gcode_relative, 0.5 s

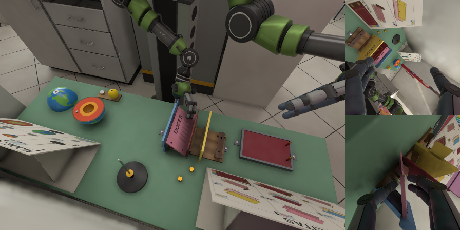R 311 283 47, 76 53 -39, -12 70 70, 20, tips 0 -19 146, 12 18 147, -12 18 146. L 387 538 355, 45 -70 -56, 61 -22 77, 120, tips 0 69 146, 12 -68 147, -12 -68 147. Base. Camera 684 419 653, -49 -26 -83, -45 89 -1

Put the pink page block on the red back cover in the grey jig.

T1 G91 G1 X0.0 Y0.0 Z0.0 A0.0 B0.0 C0.0 S3.2
T1 M100 (thumb) 0.0 9.5 0.0
T1 M100 (index) 0.0 -9.3 0.1
T1 M100 (middle) 0.0 -7.3 0.1
T2 G91 G1 X0.0 Y0.0 Z0.0 A0.0 B0.0 C0.0 S120.3
